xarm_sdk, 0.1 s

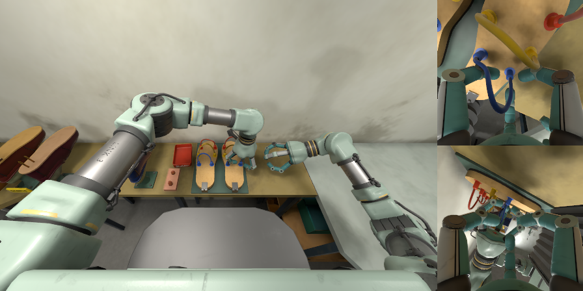R 457 -193 93, 8 87 -48, -100 10 2, 37, tips 0 -27 133, 22 13 133, -23 13 133. L 468 -102 50, 2 1 -100, 92 -40 2, 33, tips 0 23 132, 24 -13 134, -20 -12 133. Base. Head 0 49. Camera 105 -2 582, 66 0 -75, 0 -100 0
right.set_servo_cartesian([457.4, -193.1, 93.4, 178.2, 61.1, -97.1])
right.set_gripper_position(219)
right.move_thumb(0.0, -26.6, 132.7)
right.move_index(22.4, 13.1, 132.7)
right.move_middle(-22.9, 13.3, 132.6)
left.set_servo_cartesian([467.9, -101.5, 50.4, 179.0, -0.7, 66.6])
left.set_gripper_position(198)
left.move_thumb(0.0, 22.9, 132.2)
left.move_index(24.3, -12.6, 133.7)
left.move_middle(-20.3, -11.8, 132.7)
base.move(0.0, 0.0, 0.0)
head.move(0.0, 48.7)

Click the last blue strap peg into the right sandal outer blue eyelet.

right.set_servo_cartesian([457.2, -193.7, 93.3, 178.2, 61.1, -97.2])
right.set_gripper_position(217)
right.move_thumb(0.0, -26.2, 132.3)
right.move_index(22.6, 13.1, 132.7)
right.move_middle(-23.0, 13.3, 132.5)
left.set_servo_cartesian([464.1, -103.2, 88.4, 179.5, -0.9, 67.2])
left.set_gripper_position(186)
left.move_thumb(0.0, 22.8, 132.2)
left.move_index(20.7, -11.7, 133.1)
left.move_middle(-20.6, -12.0, 132.5)
base.move(-0.1, -0.1, 0.0)
